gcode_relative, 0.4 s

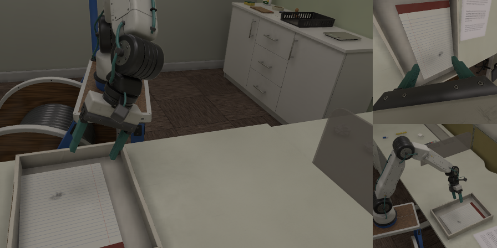R 200 -571 158, -41 -11 -90, -87 -23 43, 80. Camera 278 -1155 574, 17 84 -51, 99 -15 8

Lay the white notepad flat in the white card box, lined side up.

M2
